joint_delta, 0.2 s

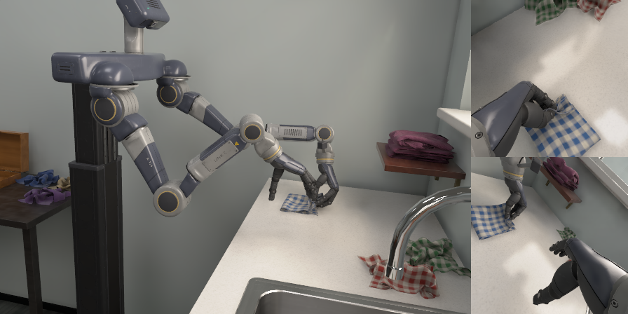R joints 0 40 -7 92 16 -91 -11, 580 -106 1039, 7 4 -100, 91 42 8, 96, tips 15 -10 123, 21 104 125, 4 104 126, -12 104 121, -28 103 103. L joints 1 66 -2 27 21 -86 -3, 642 131 941, -50 -24 -83, -86 21 46, 0, tips 14 -44 123, 24 -54 126, 4 -58 125, -12 -52 120, -28 -53 110. Torso joints 646. Base. Camera 690 -1249 1442, -23 94 -25, 97 25 5

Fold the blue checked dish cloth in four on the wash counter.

Rt500500500i500499501m499500500r500500500l500500500 L500491499519498501501523t501518502i497488499m500491500r499486501l500487500 B500500500
